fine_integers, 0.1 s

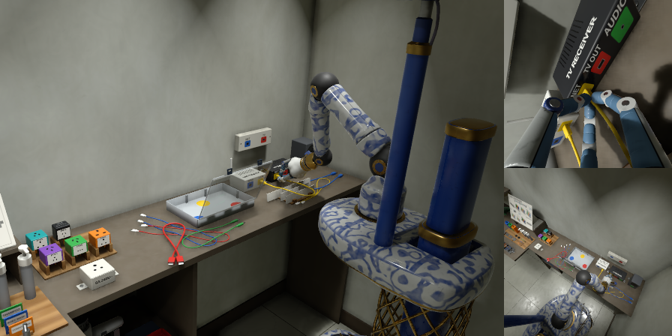R 613 -95 841, 81 5 -58, -58 -1 -81, 6, tips 0 -4 144, 10 9 146, -11 10 147. Base. Camera -658 1169 1556, 71 -61 -36, -64 -77 5
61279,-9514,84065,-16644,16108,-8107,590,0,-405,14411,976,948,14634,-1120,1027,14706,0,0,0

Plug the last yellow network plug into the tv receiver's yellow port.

61169,-9443,83761,-16522,15956,-8175,0,0,-454,14398,264,196,14258,-285,199,14268,0,-3,0
